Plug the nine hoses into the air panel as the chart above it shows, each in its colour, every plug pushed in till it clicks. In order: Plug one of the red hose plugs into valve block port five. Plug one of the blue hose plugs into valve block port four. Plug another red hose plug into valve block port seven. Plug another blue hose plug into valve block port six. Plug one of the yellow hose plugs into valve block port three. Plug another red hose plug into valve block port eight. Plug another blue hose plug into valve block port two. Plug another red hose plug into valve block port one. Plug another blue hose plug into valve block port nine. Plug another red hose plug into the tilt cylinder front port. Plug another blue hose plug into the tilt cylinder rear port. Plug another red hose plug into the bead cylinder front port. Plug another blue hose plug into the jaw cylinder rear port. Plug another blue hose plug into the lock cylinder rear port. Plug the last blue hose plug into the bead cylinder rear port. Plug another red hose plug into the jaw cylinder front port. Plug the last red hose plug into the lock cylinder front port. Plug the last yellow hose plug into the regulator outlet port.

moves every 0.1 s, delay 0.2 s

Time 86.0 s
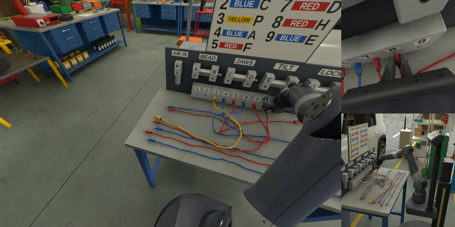C546 R631620373517582554595501469015e575535281

R502500504
R501500499
R500499498
R500499498
R500499498
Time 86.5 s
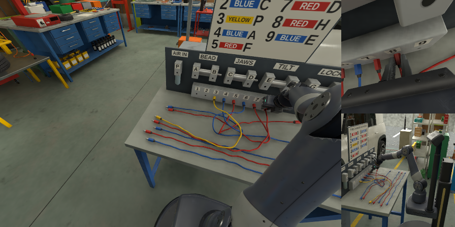C546 R631620374517582554595500469015e575535282

hold
R500499498500500500514
R500499498500500500511
hold
hold
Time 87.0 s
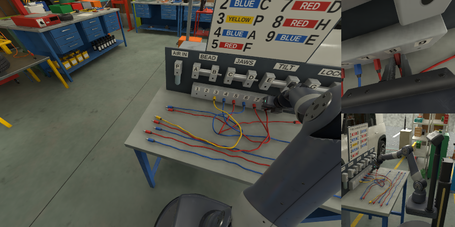C546 R631620373517582555595500469016e575535281

hold
R499496496
R497489491
R492479484500499500500
R485470476500497500500
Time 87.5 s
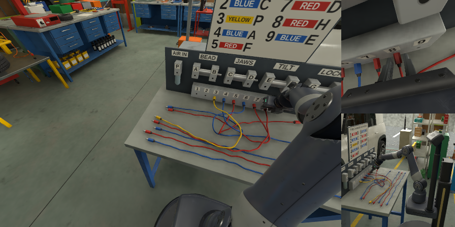C546 R631619373517582555595500469026e574535280

R472472475500493500500
R457480479500488500500
R448491486500484500500
R445498491500481500500
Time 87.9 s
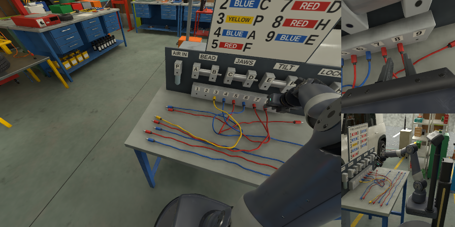C546 R624608364515582556597500474026e567529270

R444501494500480501500
R444502494500481501500
R444502493500481501500
R444502493499480500500
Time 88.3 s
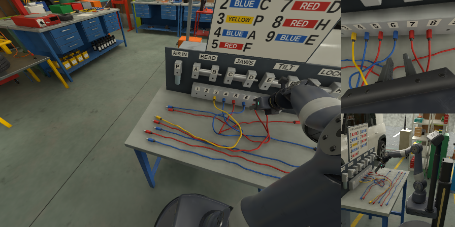C546 R601606359500582558600500500026e558525261

R444502493500480500500
R444502493500481501500
R445501494500481501500
R445501494500481501500
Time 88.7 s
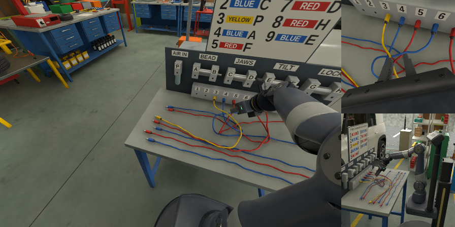C546 R577607356484582555596499529026e552524255

R444502493500480501500
R444501493500480500500
R443501493500481500500
R444502493500481501500
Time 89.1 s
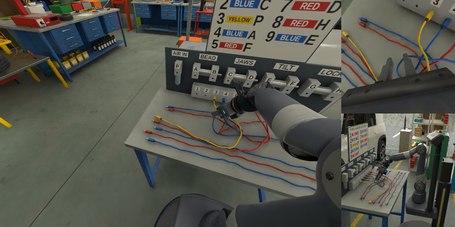C546 R553608354469582548584500554026e550524252

R445502494500481501500
R445501494500481501500
R445502493500481501500
R446503493500481501500
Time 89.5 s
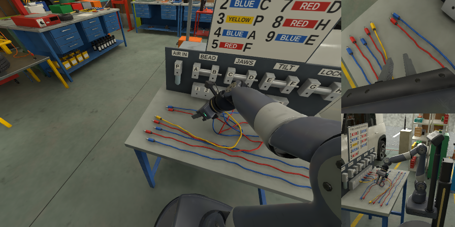C546 R529609351457582538565499576026e548524253

R447506494500483500500
R451510495500486500500
R457516495500489501500
R464521496499493501500
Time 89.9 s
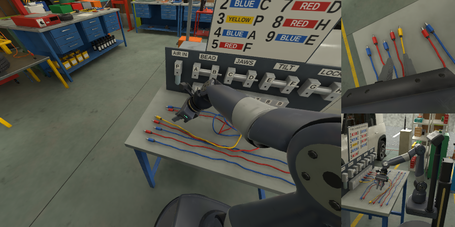C546 R505611348449582525542499591026e546524259

R474521497500496501500
R484516498
R492509499
hold
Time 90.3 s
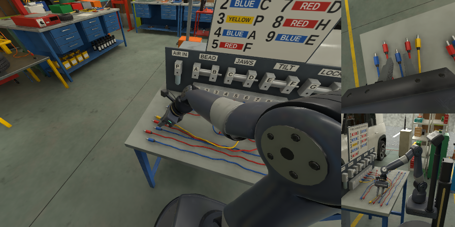C546 R490619346446582518531500595026e542526267

hold
hold
hold
hold
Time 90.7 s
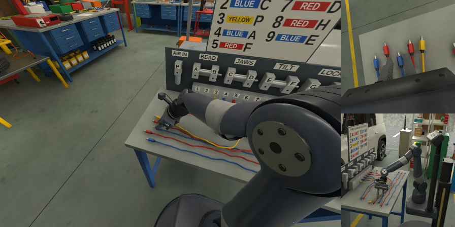C546 R487621346445582518531500595026e541527268

hold
R502500500
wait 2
R500500499
R500504499
R500508499
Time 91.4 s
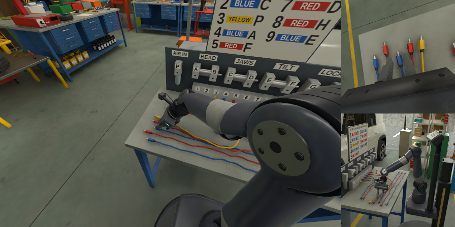C546 R488621346445582518531500595026e541527268

R501512499500501500500
R501513499
R500512499
R500509499
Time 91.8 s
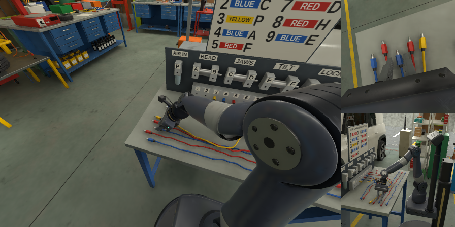C546 R488625346446582518532500595026e540527270

R501505499
hold
hold
R501499500500500500473
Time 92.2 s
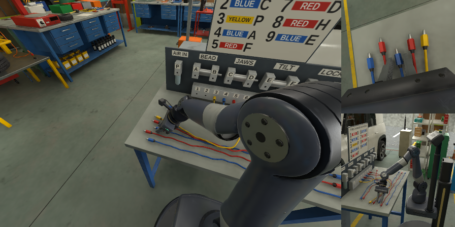C546 R488629346446582518532500595026e540528272

hold
hold
hold
hold
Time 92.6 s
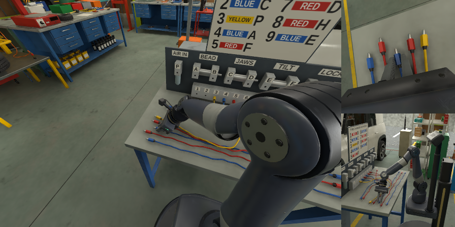C546 R488629346446582518532500595016e540528272

hold
R500491499
R501482500500501500500
R505471502500506500500
R509466503500510500500
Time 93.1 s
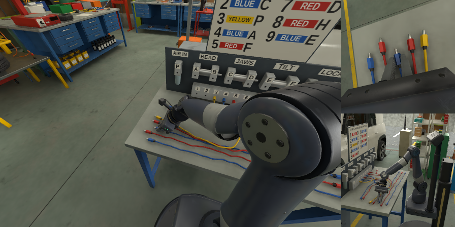C546 R488628346446582518532500595015e540527271

R511472505500514500500
R513482507500518500500
R514488508500519500500
R514489508500518500500
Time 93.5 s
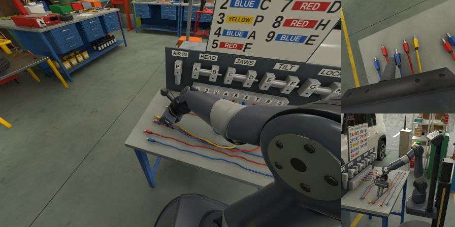C546 R491615347449582526545500589015e543525263

R514489508500519500500
R514489508500519500500
R514488507500519500500
R514488508500519499500
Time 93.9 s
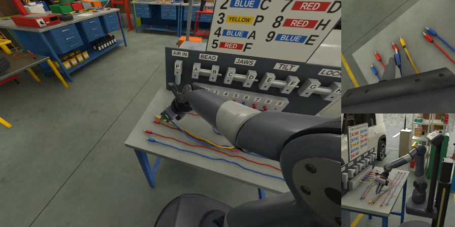C546 R496610351458582539568500573015e545524257

R515488508500519499500
R515489508500519500500
R516490509500519500500
R518491510500519500500
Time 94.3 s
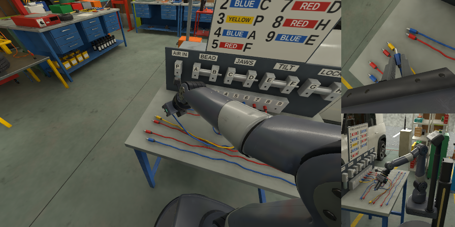C546 R502605355471582549586500551015e546524253

R521493512500519500500
R524495514500520500500
R529499517500519500500
R534502521500519500500
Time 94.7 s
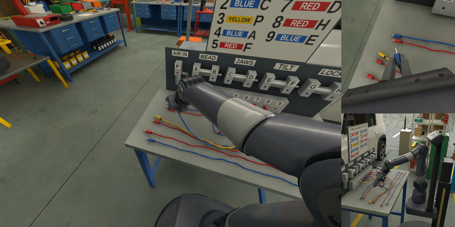C546 R510602359485582555597500525015e546524253

R539507525500518500500
R543511527501517499500
R544514528501516499500
R543515528500514500500
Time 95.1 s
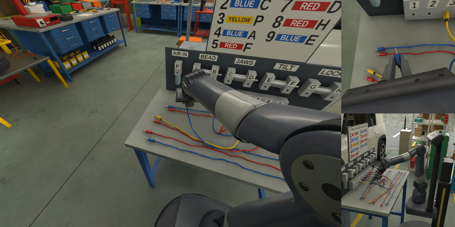C546 R524603369501582557600501497015e544525259

R539517528500512500500
R534519527500510499500
R526521526500507499500
R518520524501504500500
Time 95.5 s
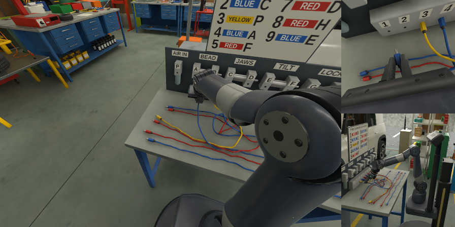C546 R542610381513582555597501476015e544527272

R511516518501502500500
R506512511
R502505505
hold
